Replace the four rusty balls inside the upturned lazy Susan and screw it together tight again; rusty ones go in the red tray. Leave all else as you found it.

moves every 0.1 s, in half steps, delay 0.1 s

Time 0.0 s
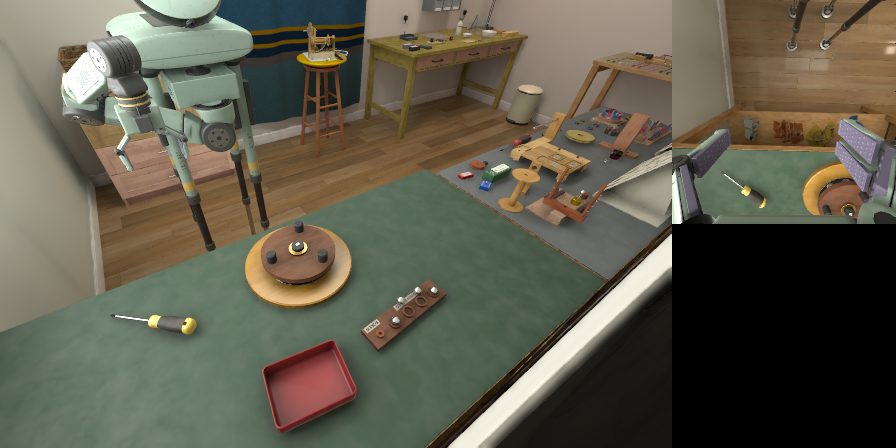C542 R385600422500600500582500557120e319582467

hold
R500494500
R500480500e500482500
R500464500e500464500
R500454500e500454500
R500456500e500456500
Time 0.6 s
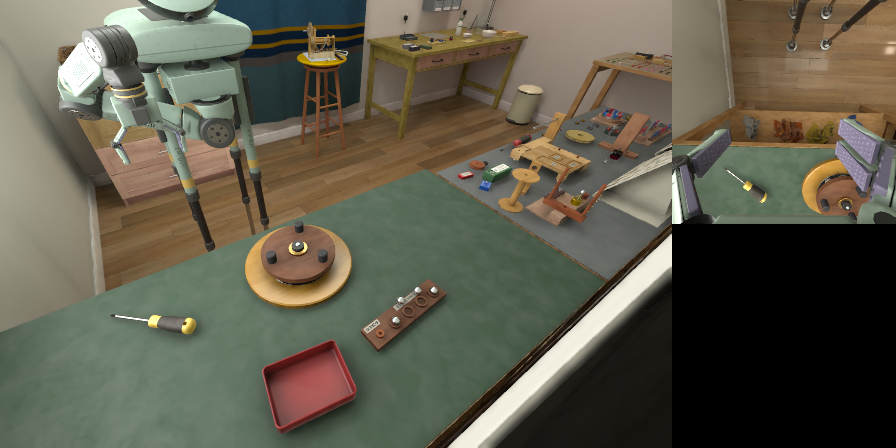C542 R385595422500600500582500557120e319577466

R500462500e498460501
R500478500e498474501
hold
hold
R500500500
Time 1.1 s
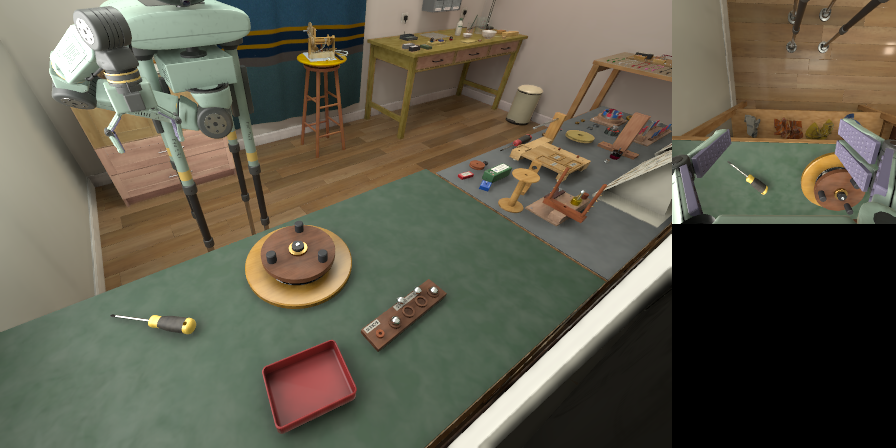C542 R385588422500600500582500557120e319569467

hold
hold
B504500500
B515499500
B529498500
B543497500
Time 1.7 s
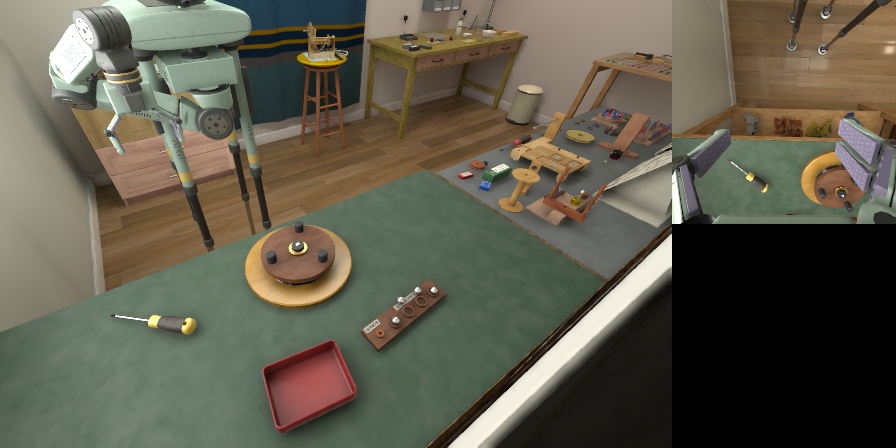C542 R387587419500600499582500557120e320569465

B553496500
B559495500
B560495500
B557496501
B552496501
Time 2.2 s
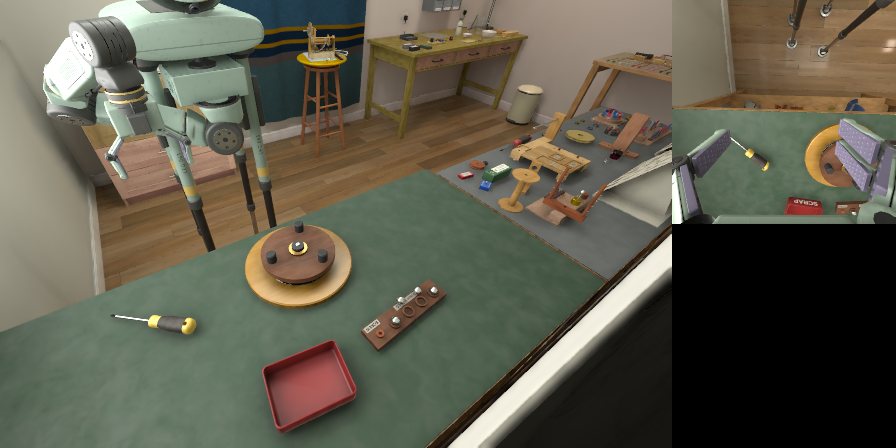C542 R402588393500600500582500557120e334569440

B542497500
B529498500
B514499500
hold
hold
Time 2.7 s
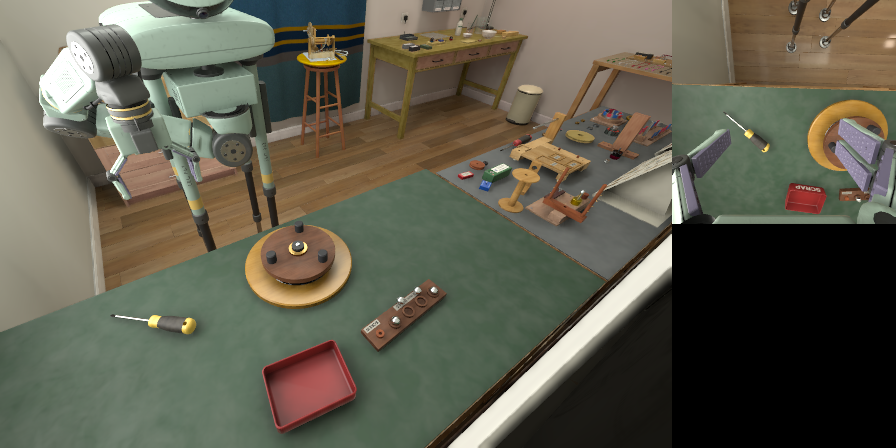C542 R411588378500600500582500557120e345569423

hold
hold
hold
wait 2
R506494498499500498500
R514484497496498495500
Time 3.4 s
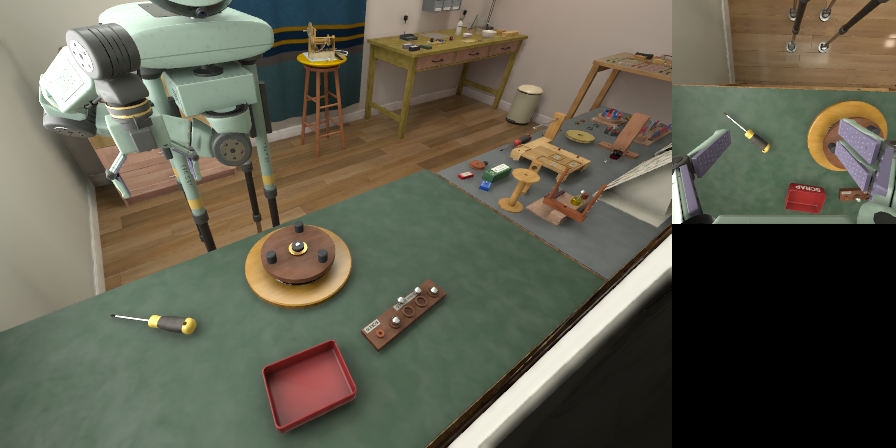C542 R410587379500600500582500557120e344569423

R526468494492496490500e509502479
R539452490489492483500e513506469
R550436490486490477500e517504463
R558420493485488474500e522504454
R564404502484486466500e528506447
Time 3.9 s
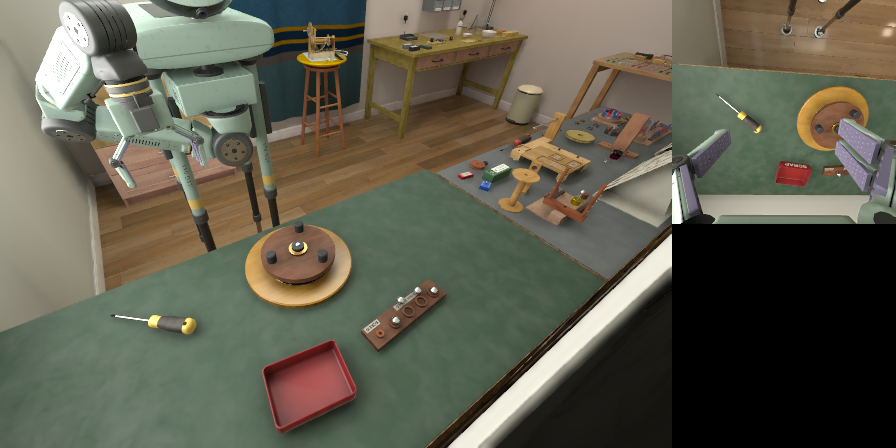C542 R418577377512599492579495561120e347570418

R565392510485484459500e533508443
R565378521487480453500e541508438
R557368533489474448500e548510433
R542362545493470442500e554510432
R524360553499466440500e561514432
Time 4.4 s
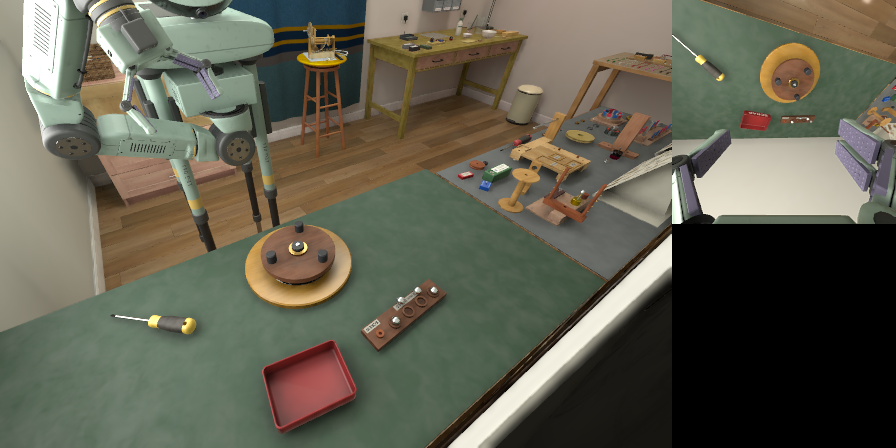C542 R434550380545588485565479573120e357571402

R502360558506462435500e572516427
R477366555512458435500e574516433
R451378548515452437500e580516437
R432398539518446443500e589514442
R415416524519438447500e596512445
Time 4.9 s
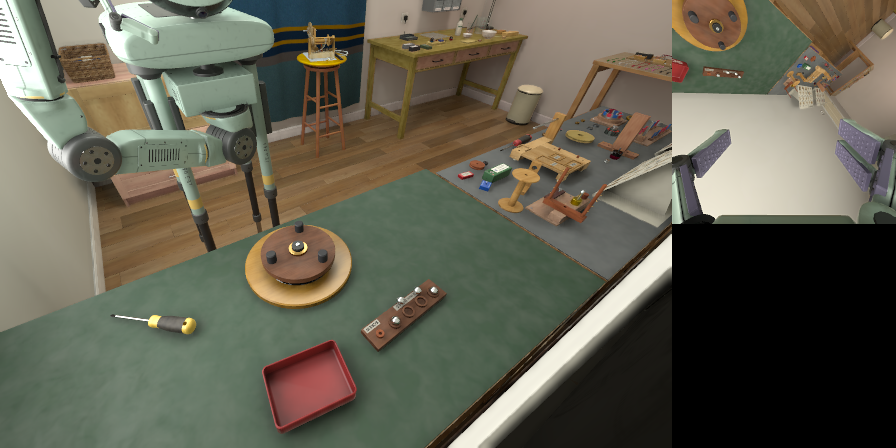C542 R432510395589544515510450586120e375574384

R408440503519434451500e599510453
R408460482518434456500e596508460
R412480459520434459500e599512468
R419496440521434461500e597512473
R435510425520436466500e591510480
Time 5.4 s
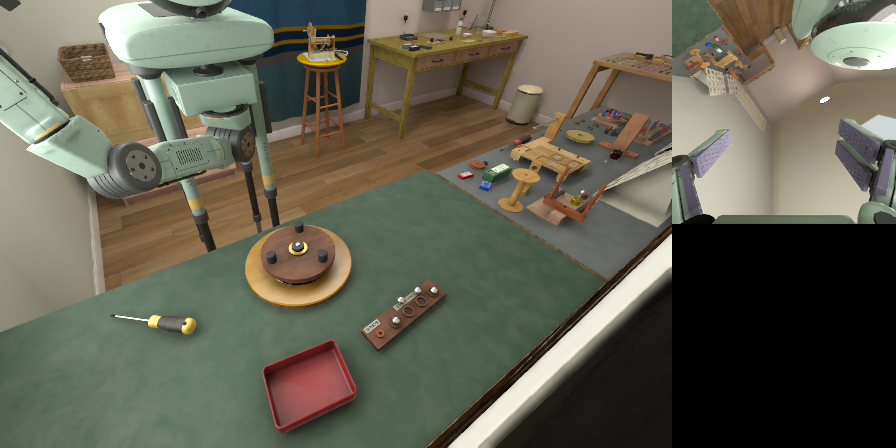C542 R408495394572498569441447561120e401576373

R448520415518438469500e586510488
R464530413516442472500e583508492
R479536413513448475500e575508497
R492536419512452478500e569508500
R501534428510458483500e560504503
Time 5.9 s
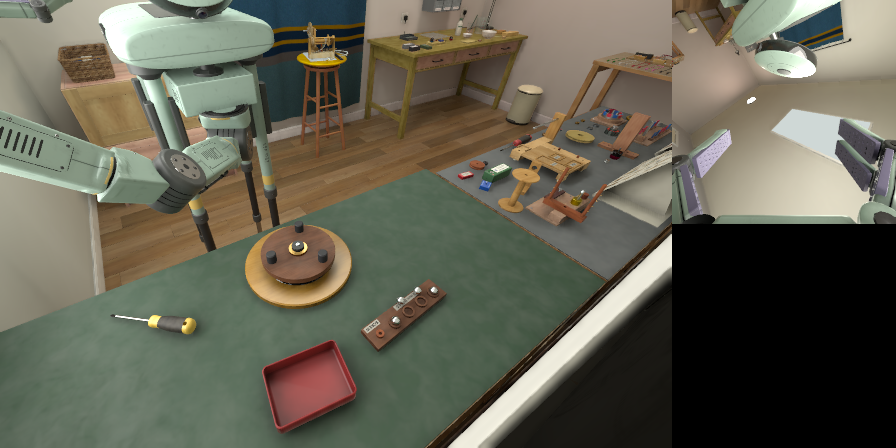C542 R396501372523471593408463511120e423579369

R508532440509468485500e546506502
R508526456506476489500e534506503
R507516471504482494500
R505508485501490497500
hold
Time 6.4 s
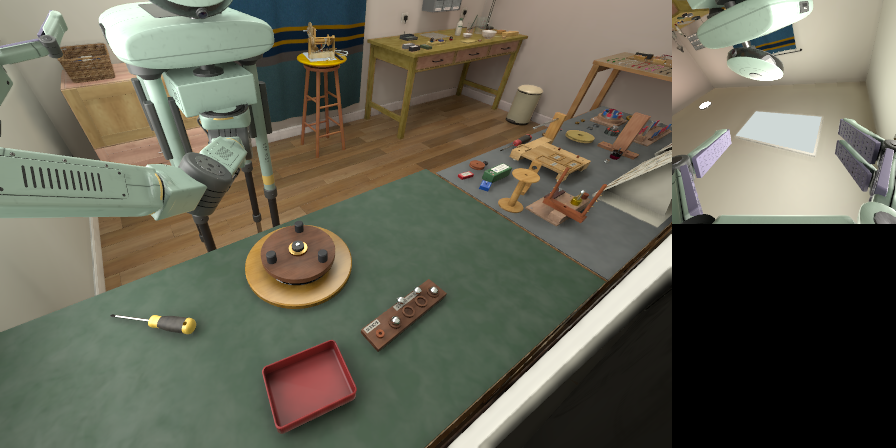C542 R397509358492463592405475481120e434581370

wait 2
R500500500
hold
R494502502498498496500
R485510506498494490500
R472520510494488481500
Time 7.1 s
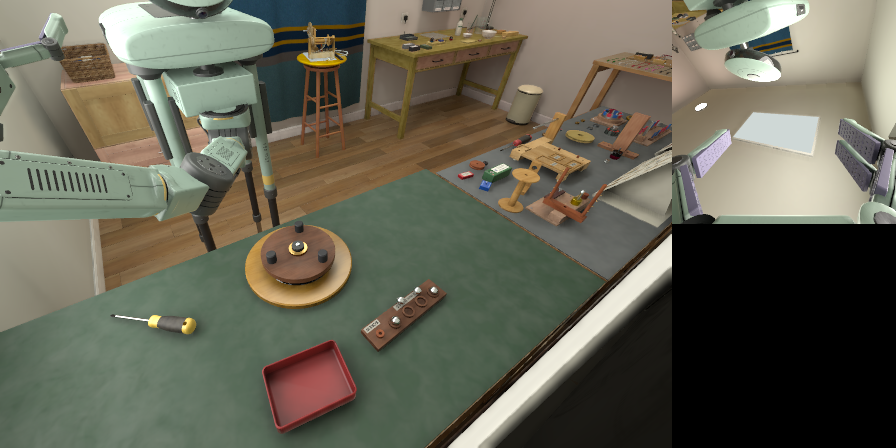C542 R397510357490463592405476480120e435580370

R460534512489482474500
R451546512486476467500e535502505
R442566511482470457500e542508507
R441590505478466453500
R442614496474462448500
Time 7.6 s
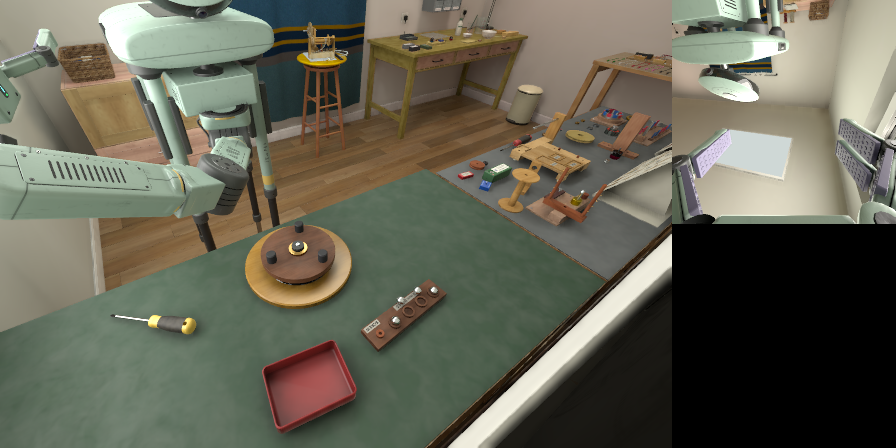C542 R385520360465478591407498464120e443582371

R451632486472460447500e563500522
R466654475468458444500e566506525
R485672463465458441500e569506530
R508682456462458440500e570504534
R530684451461460442500e572504539
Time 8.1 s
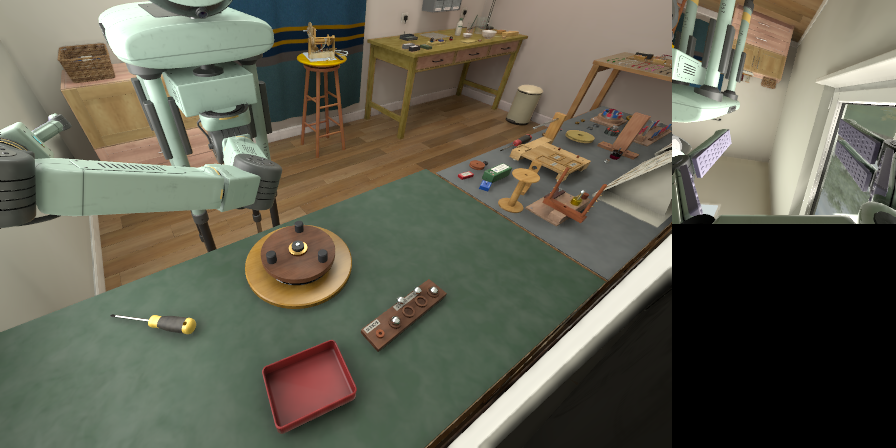C542 R374558355436526572433526430120e460583377

R552680448461464442500e570500545
R570664450461472447500e561498542
R582652453462476451500e557500544
R589634459464480454500e552502543
R590618465465486458500e548500543
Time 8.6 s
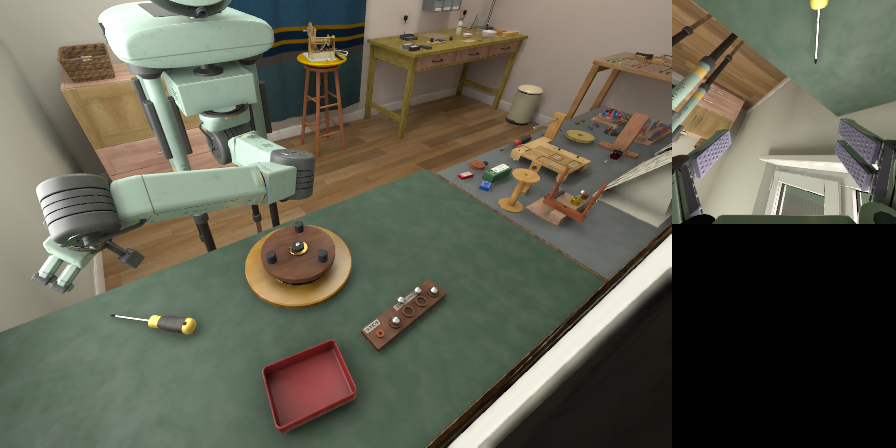C542 R389604343445576535470521407120e477584388

R580592474470490465500e539498538
R574574480476492469500e533500534
R561554486481496475500e523500525
R546540490486498482500e517498519
R527524493491498489500e512500514
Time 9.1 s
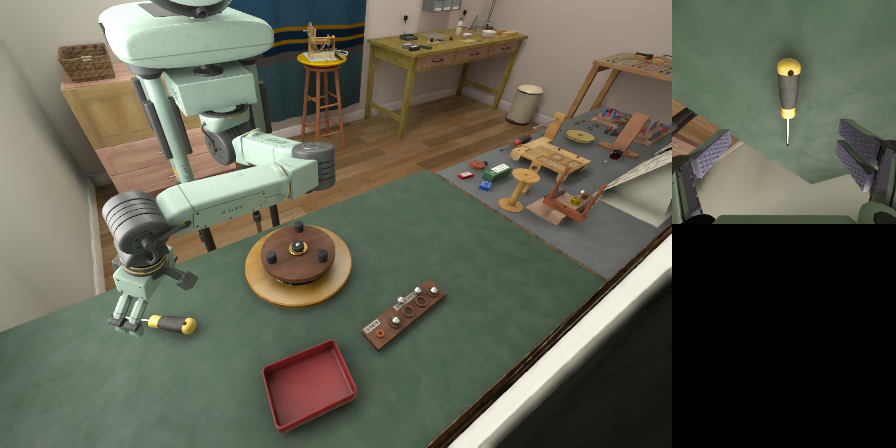C542 R410628336470595508484504401120e487585397

R514510497
hold
R498500501
hold
hold
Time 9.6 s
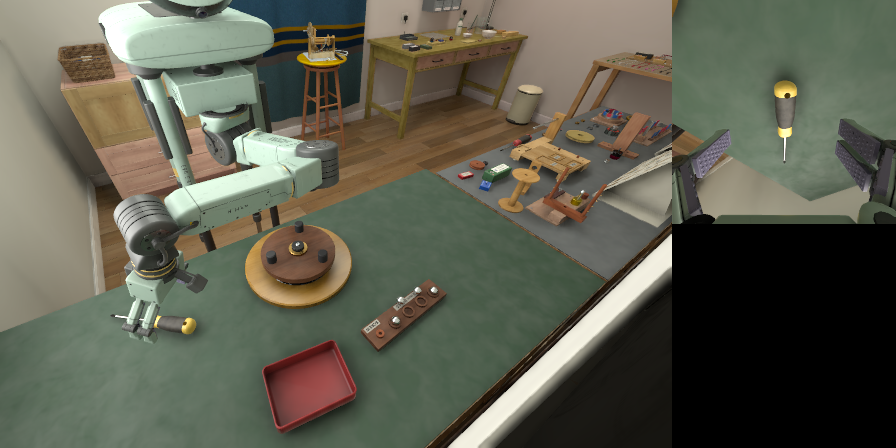C542 R414632335474597504485500401120e489585399

R500500500
R500502500500500500460
R502512499500500500460
R504522498500502500460
R503534497498502501460
R503540497498500501460
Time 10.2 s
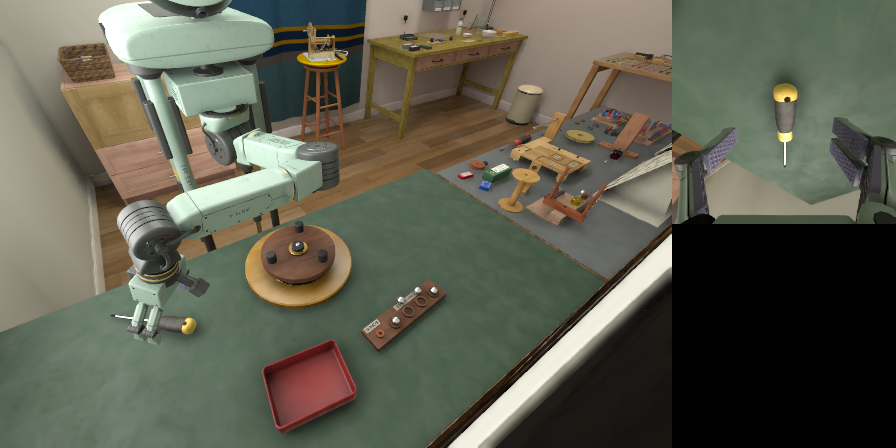C542 R414635334474597504484500401106e489586399

R502538499500500500460
R502532499499500498467
R500524500
R500514500500500500500
R500508500
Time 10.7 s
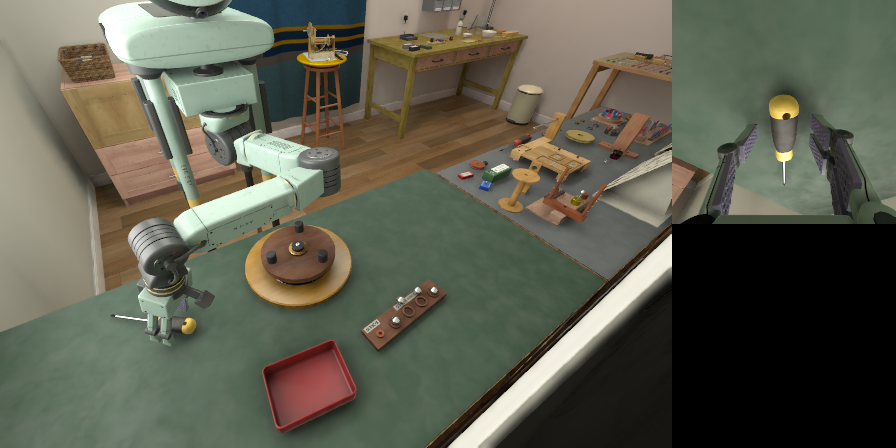C542 R414643334475597504484500401061e490590399

hold
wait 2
R500500500500500500460
R500500500500500500460
R500500500500500500460
R500500500500500500460
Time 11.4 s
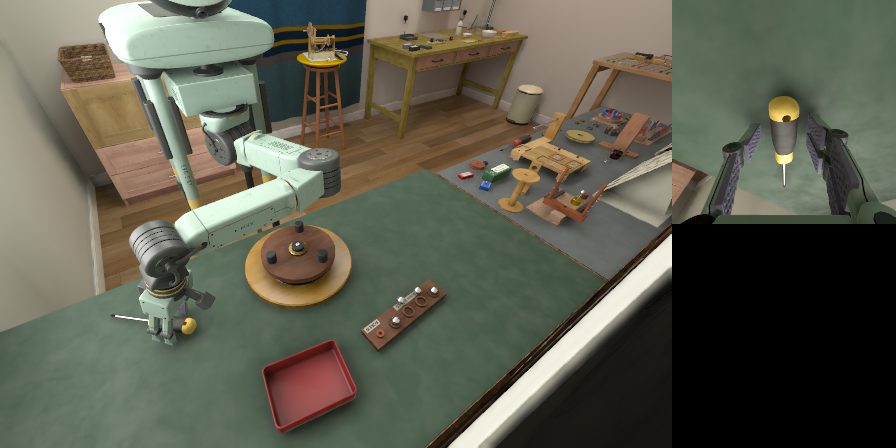C542 R414644334475597504484500401055e490591399

R500500500500500500460
R500500500500500500460
hold
hold
hold
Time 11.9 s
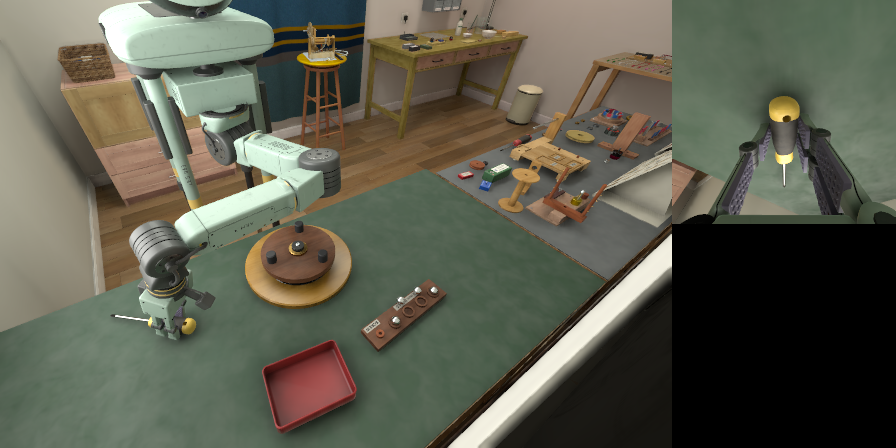C542 R414644334475597504484500401033e490591399

hold
R500490500
R500474500
R508454503500506500500
R522438511499514498500
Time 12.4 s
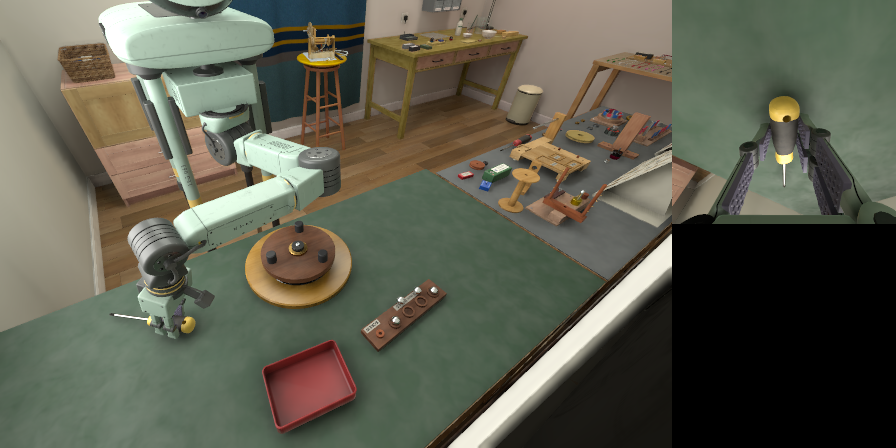C542 R414642334475597504484500401032e490590399

R545430520498526494500
R571430536495544489500
R589434543495556487500e524476542
R595434547494562485500e527476549
R593436546493564488500e525458561
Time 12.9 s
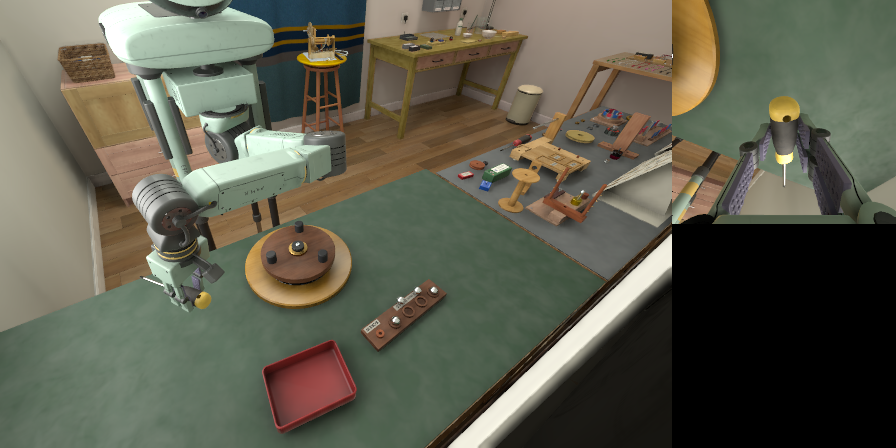C542 R429624341484598507454499411032e494582406

R587440544493566488500e522456564
R580446541492566490500e520470559
R576448538491566493500e520472563
R571452536491568495500e519478561
R564456534492566497500e514480561
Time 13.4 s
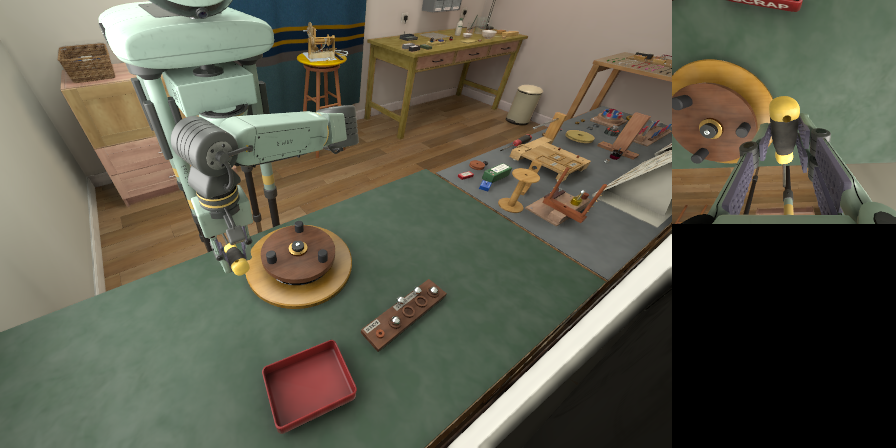C542 R452609352497600504411499454032e500573423

R559458532492568497500e514486559
R553460530493566499500e509482559
R548464528491566499500e509490554
R544466527492564501500e512506545
R544468527491566504500e510502550
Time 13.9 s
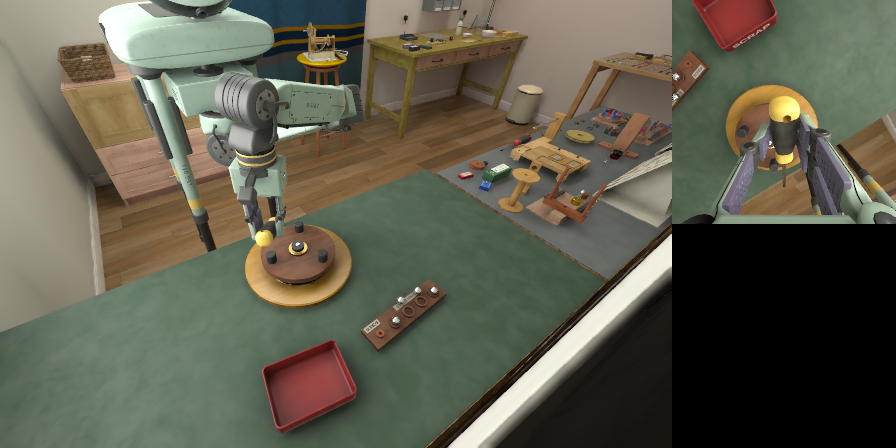C542 R467598361500600496401500514032e504569439

R539470525491566504500e505494554
R534470525489566505500e505500548
R532472526489566509500e504504542
R530474526488564513500e505510539
R524476527487562516500e505510533
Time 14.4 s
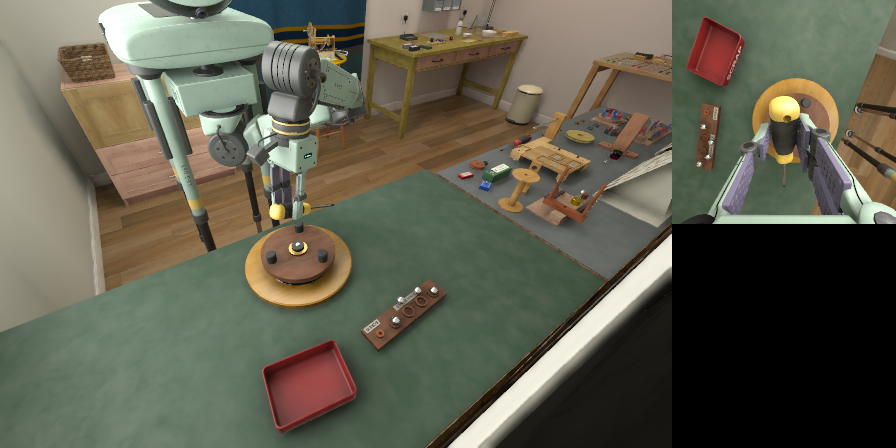C542 R477590368490599489428500569032e506570453

R520478527486560523500e505512533
R515478526485556532500e506518526
R507482527484546541500e508526525
R499486529485534552500e509532527
R493488525485518558500e510546535
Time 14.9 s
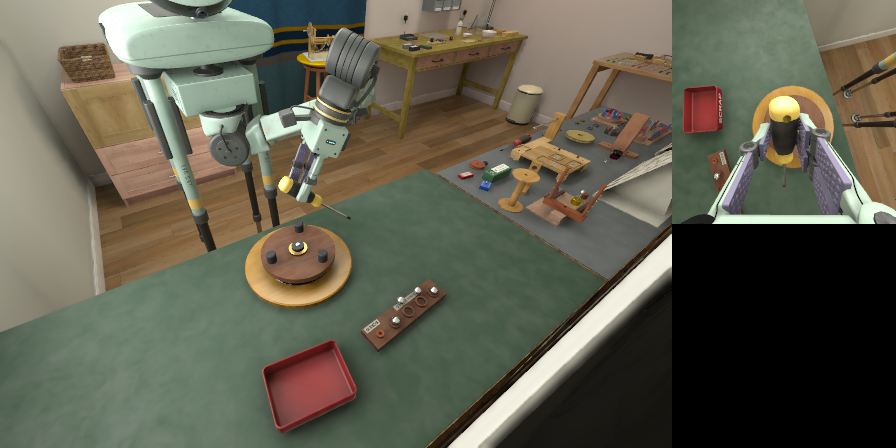C542 R482584376458590488472500596032e508575461

R487490521484502561500e514572535
R483494518485492563500e514594540
R483496516484484561500e507604549
R484496513487482553500e500596548
R487496510489486541500e494578539
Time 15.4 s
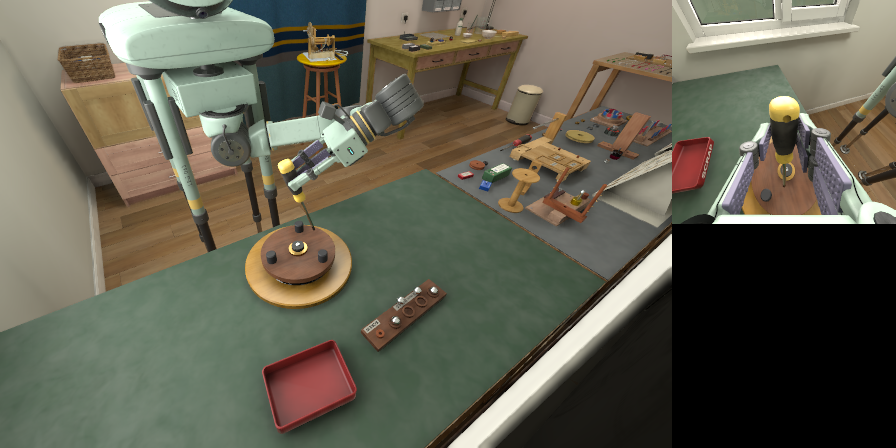C542 R478582381418551476473501596032e510595472

R492498506493490525500
R496500502496494512500
hold
hold
hold
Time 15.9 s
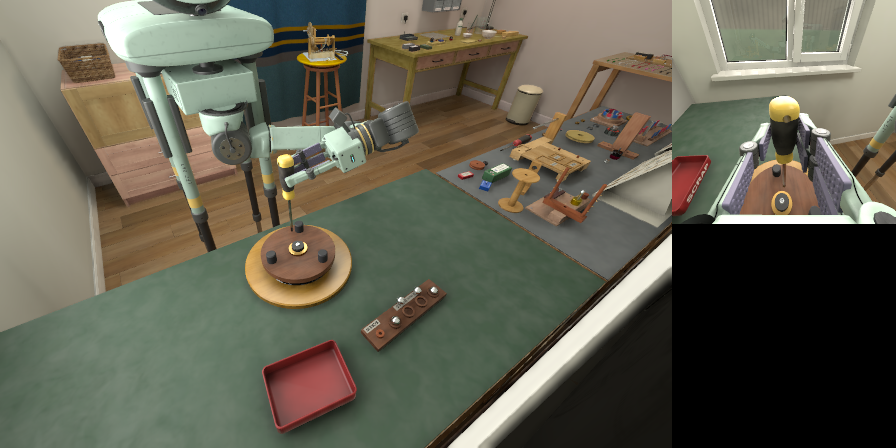C542 R476581382411531467465500594032e509607478

hold
R503514501
R507528501497502499500
R510534502
R509536501497502499500
R505534502
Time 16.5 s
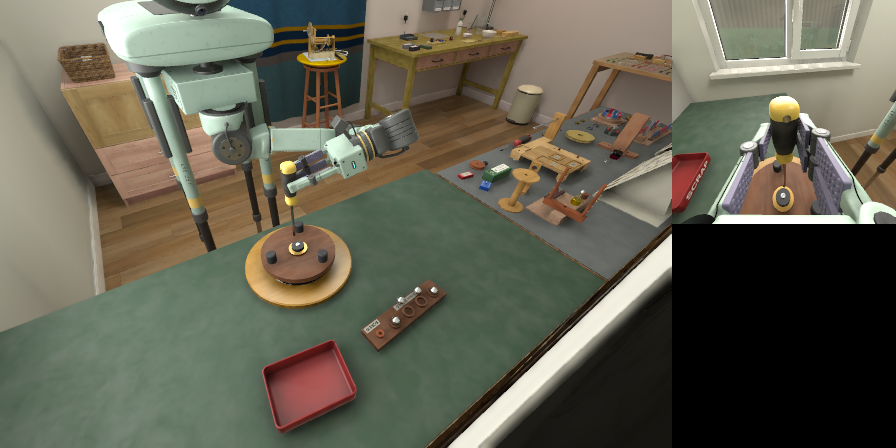C542 R478586383411531467466502594032e509611478

R503528501499502498500
R503520501
R500512500499498498500
R500508500500488500500
R500508500500478500500e486504545
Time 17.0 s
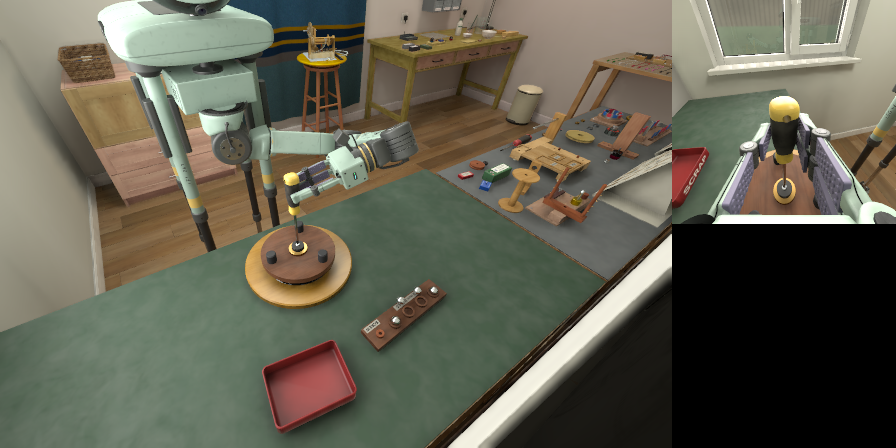C542 R479592383411531467466503594032e508615479

R498508501500470500500
R498508501501466497500
R497508499501464497500
R497508499502464499500
R498508501502464499500
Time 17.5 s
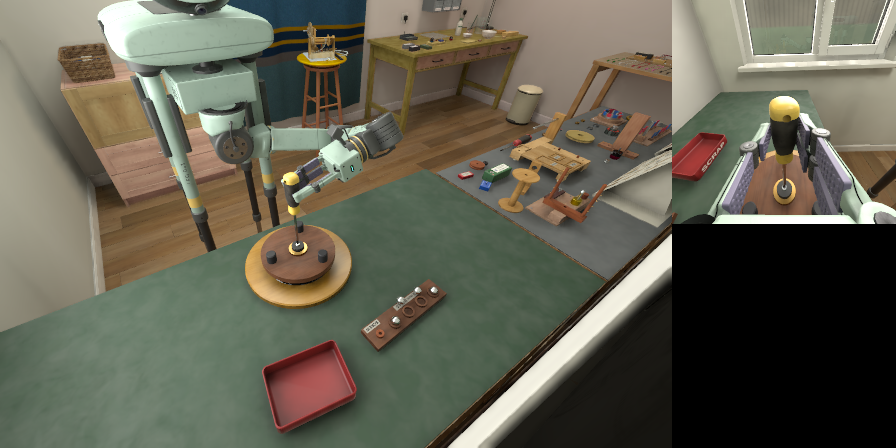C542 R478592384423531445443503582032e503617493

R500508500502464499500
R497508499502464499500
R497508499503464497500e463478558
R497508499503464497500e461470562
R498508501503464497500
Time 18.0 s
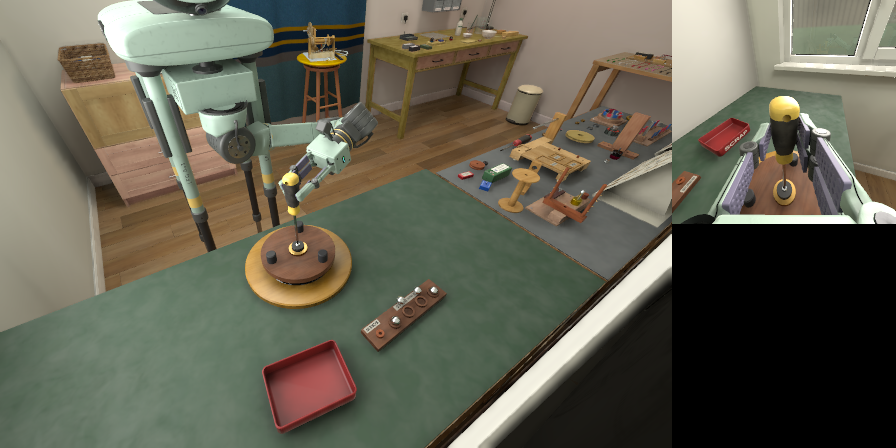C542 R477592384445530422419503559032e494616509

R500508500504464498500
R499508498504464498500
R497508499503470497500
R497506499503476497500
R501492497504486498500
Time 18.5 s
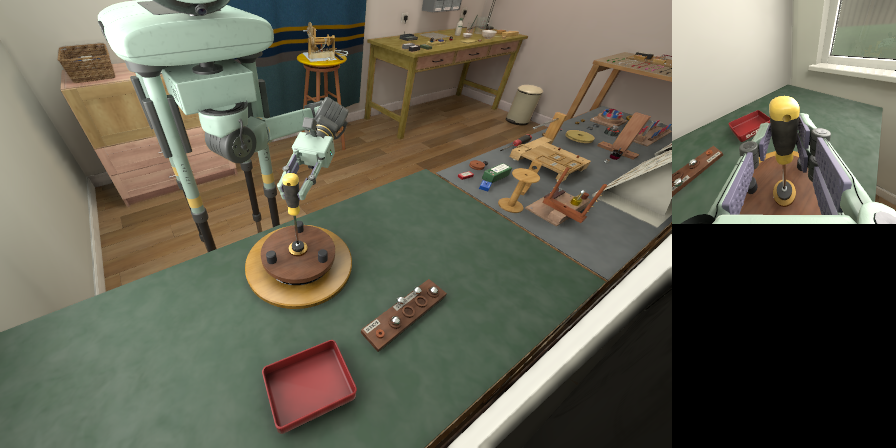C542 R476592384471530409405503531032e483607523

R501476497
R500456496
R497448493
R497458493
R498472494
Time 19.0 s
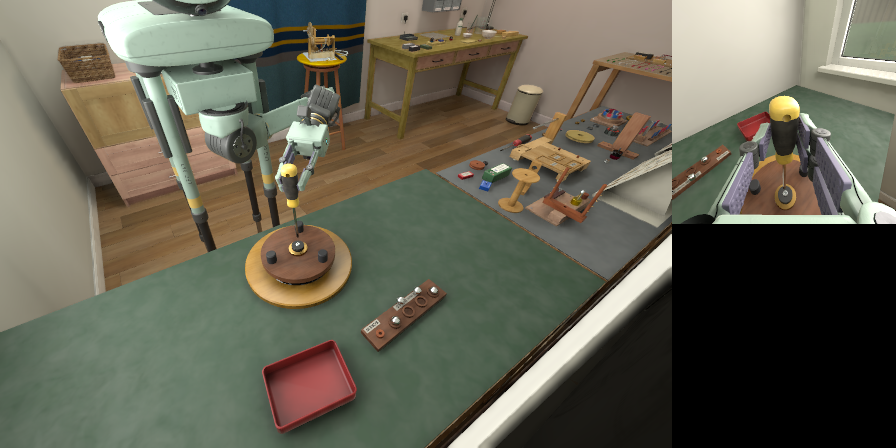C542 R476585383477532408403503525032e482596524

R498486496
hold
hold
hold
hold
R497504486509502511500
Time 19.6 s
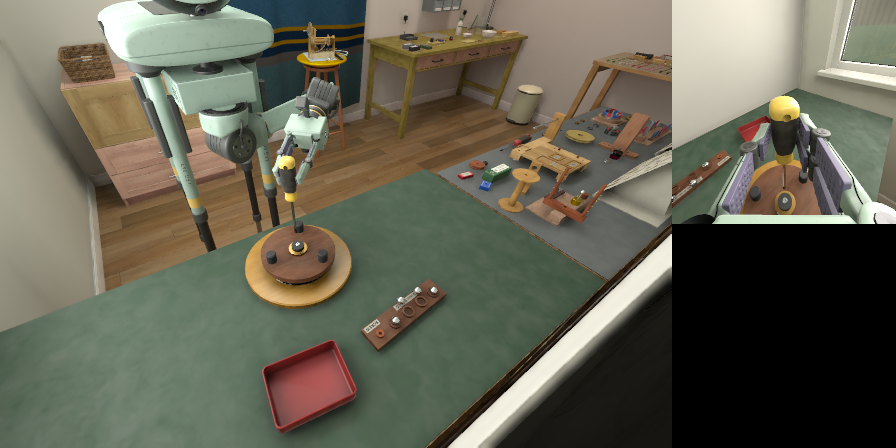C542 R476581382477531408403503525032e483594523

R490510470518502527500
R481518458526502537500
R476522452532500541500
R472526449536498541500
R470532448540498540500e529422428
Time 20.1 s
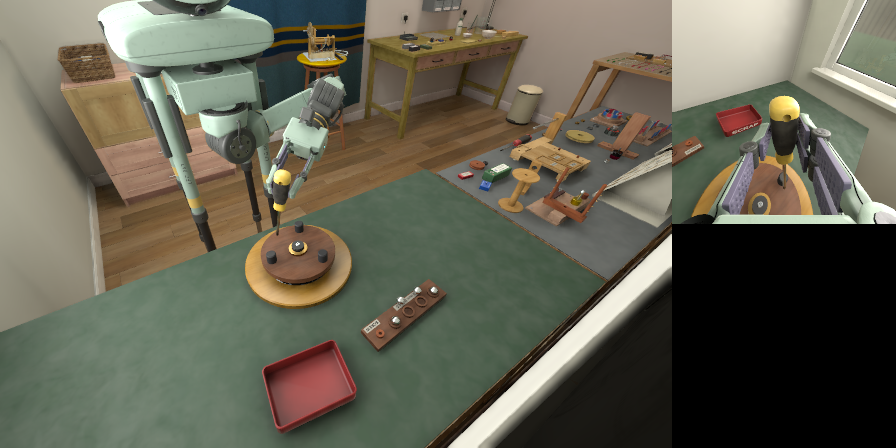C542 R472584374467541415406474524032e490583513

R466538449542496539500e523424424
R462542451543494536500e520432418
R461544453543490532500e525458414
R459548454547488530500e534482404
R456550456547488526500e534494399
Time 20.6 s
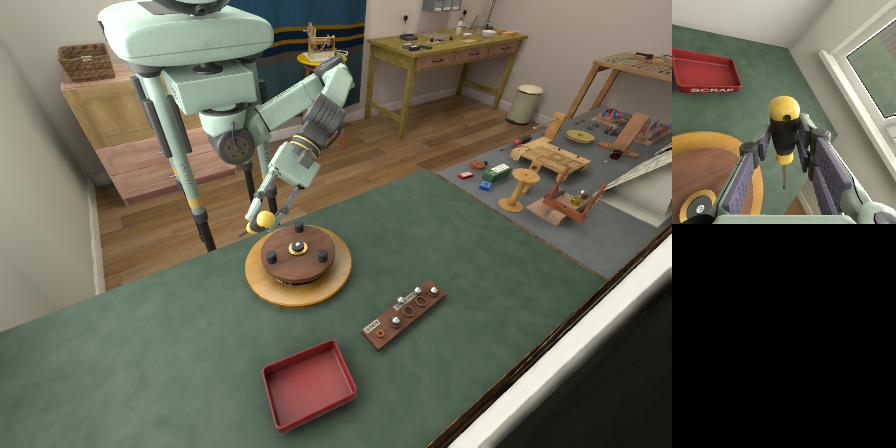C542 R463595360453557433422438502032e497566491

R452550457550486523500e530500395
R451550460551482518500e522502391
R446552459552480515500e517504389
R443550461550478512500e510506388
R442548465551476507500e503512386
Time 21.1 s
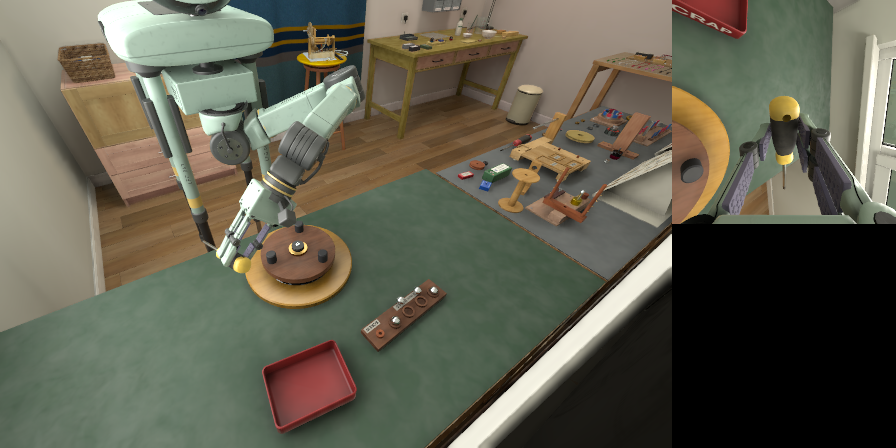C542 R450609348448573457438432460032e505566462

R441548468551474503500e495512388
R440548471549472499500e488516386
R437546474547470494500e480518387
R434546475546466490500e471518389
R434544477541466485500e461510395
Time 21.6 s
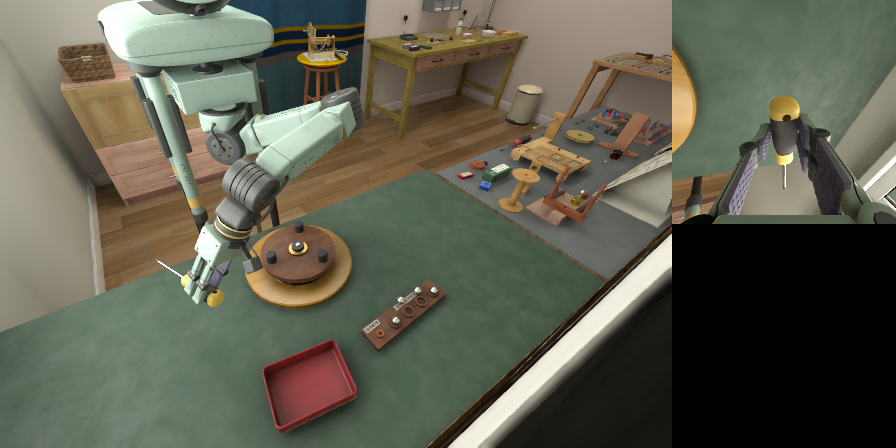C542 R433622340454587482454460421032e502570431

R433542480540464481500e448502396
R437542485535464479500e446506405
R445544488527468480500e448506422
R463548494517480489500
R484548498507492495500
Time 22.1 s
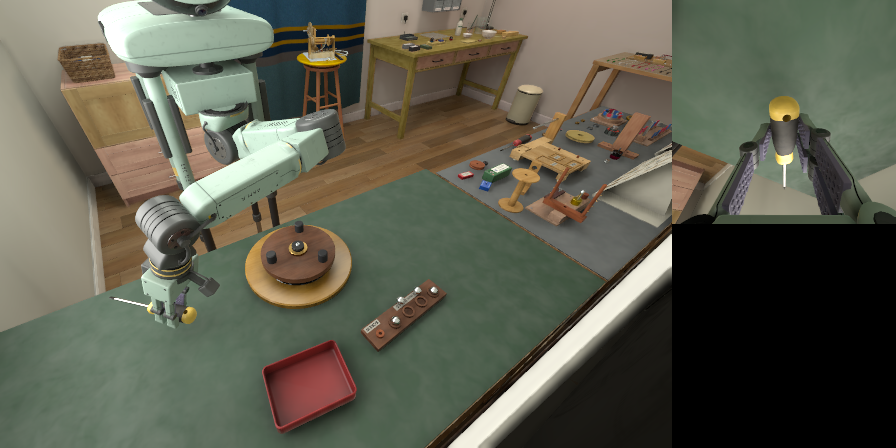C542 R417635335473596502480496402032e489572404

R497540499
R502528499
R500514500
hold
hold
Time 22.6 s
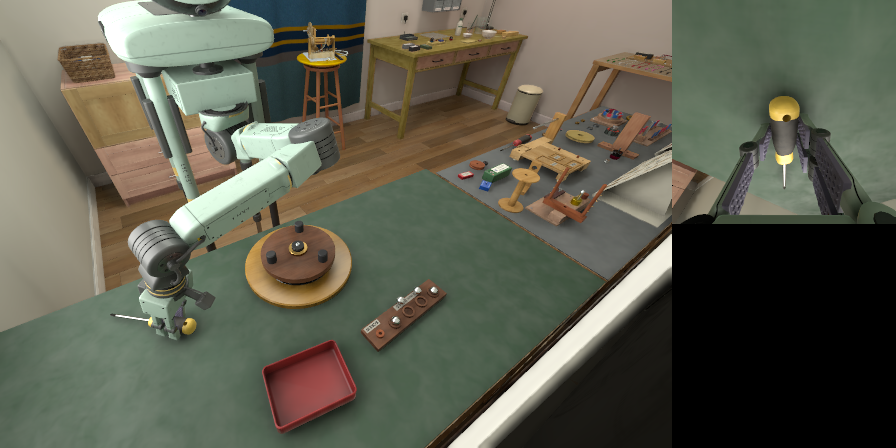C542 R414644334475597504483500401032e487575401

R500500500501500502520
hold
hold
hold
hold
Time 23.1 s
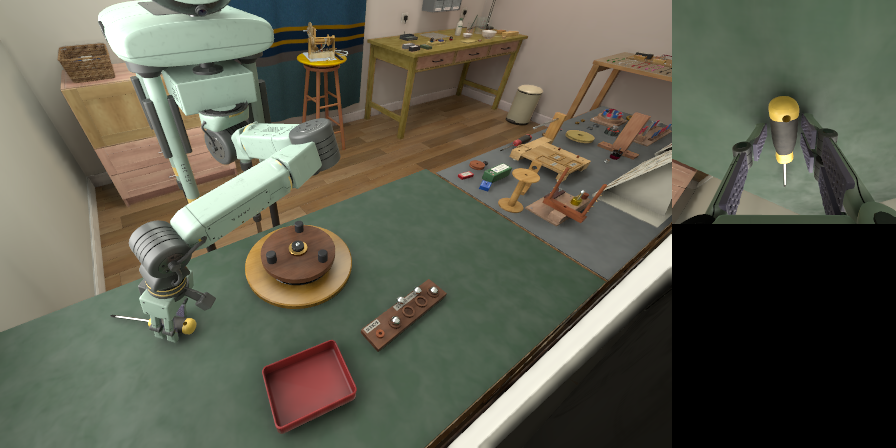C542 R414644334474597504483500401047e487575401

hold
R500498500
R500482500
R500464500500502500500
R501442502502516499500
R501430502502536499500
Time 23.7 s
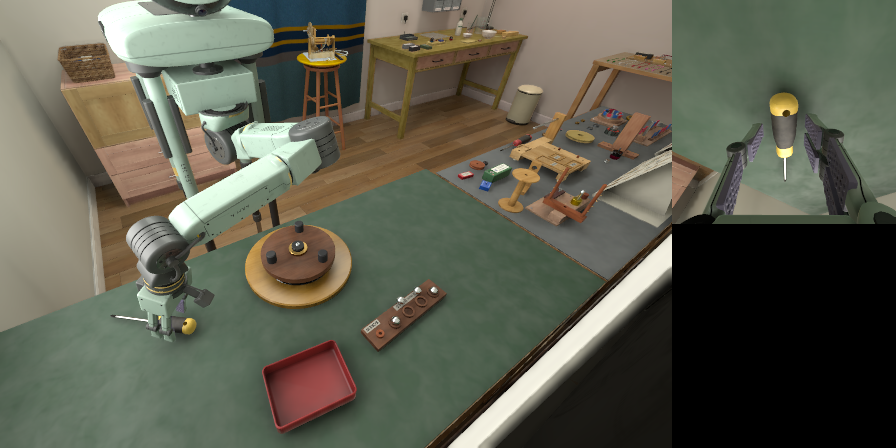C542 R414640334474597504483500402052e487573401

R501426502504566500500
R502430504504590500500
R513438512505602502500
R526448522507602501500
R539462532508600503500
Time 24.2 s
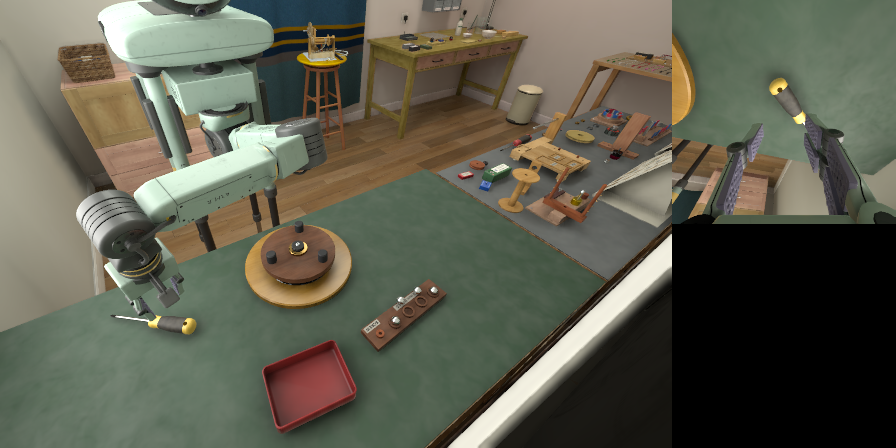C542 R415623335481596519434502425052e480572395

R548476537506602504500e497496499
R555488540507602506500e507488512
R557494544507602506500e514478523
R556498542508602508500e521482530
R558500541508602510500e523478536
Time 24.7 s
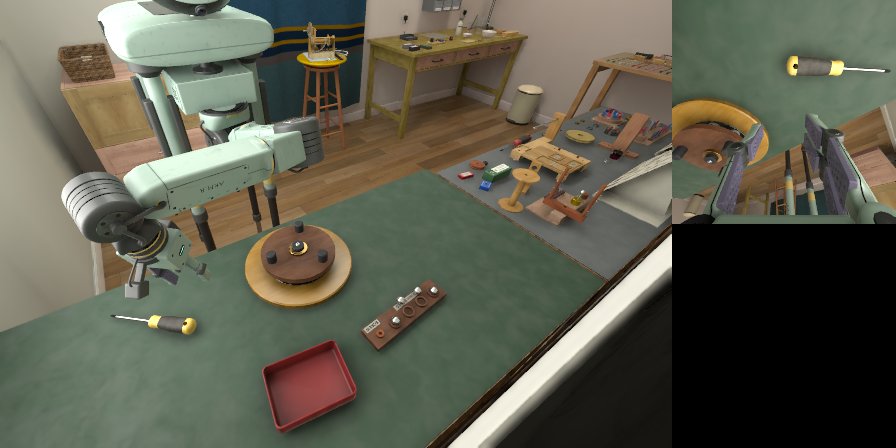C542 R429615345505594533402499518052e480570396

R558500541508604510500e529482544
R555498540506600510500e532482552
R555500540507600512500e540488559
R555500538508600514500e544498564
R553500539509600516500e544498575
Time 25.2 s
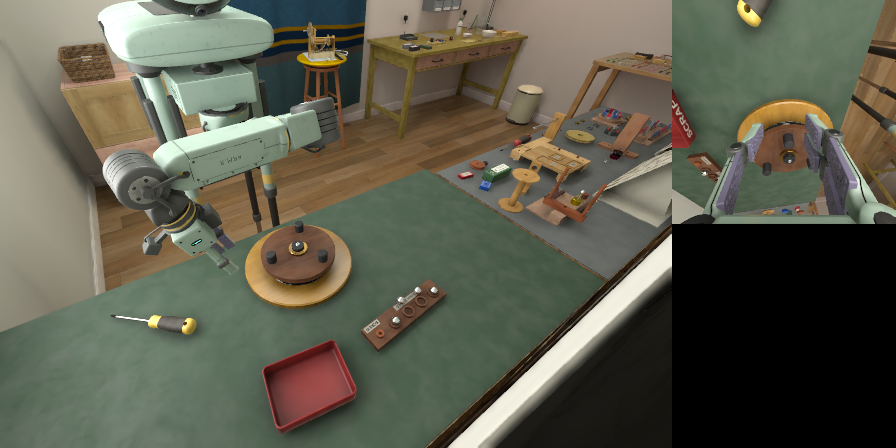C542 R444615357525594524459488590052e489565409

R553500539509600516500e548512580
R554500541507602517500e549514592
R554502541508600518500e545518598
R553500539509598518500e537518600
R553500539510600520500e530522600
